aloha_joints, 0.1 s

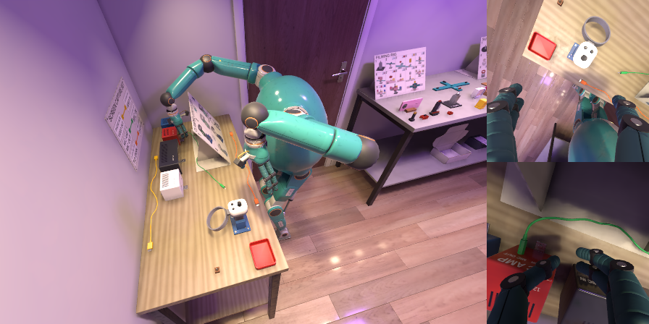R joints 112 45 -109 72 118 -73 -79, 556 -171 84, -7 -3 -100, -48 88 1, 23, tips 0 -20 145, 12 20 146, -12 19 146. L joints 106 130 -68 126 -58 107 -33, 225 440 295, 0 0 -100, 53 -85 0, 126, tips 0 75 145, 12 -74 147, -12 -74 147. Torso joints 469. Base. Camera 309 925 837, -7 -72 -69, -99 15 -7
[1.857, 2.270, -1.181, 2.194, -1.017, 1.862, -0.582, 1.00, 0.000, 0.075, 0.145, 0.012, -0.074, 0.147, -0.012, -0.074, 0.147, 1.957, 0.793, -1.910, 1.251, 2.064, -1.270, -1.379, 0.18, 0.000, -0.020, 0.145, 0.012, 0.020, 0.146, -0.012, 0.019, 0.146, 0.469, 0.000, 0.000, 0.000]

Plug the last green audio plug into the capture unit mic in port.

[1.855, 2.269, -1.185, 2.194, -1.018, 1.859, -0.583, 1.00, 0.000, 0.075, 0.145, 0.012, -0.074, 0.147, -0.012, -0.074, 0.147, 1.957, 0.683, -1.868, 1.207, 2.078, -1.316, -1.487, 0.18, 0.000, -0.020, 0.146, 0.012, 0.020, 0.146, -0.012, 0.018, 0.146, 0.470, 0.000, 0.000, 0.000]
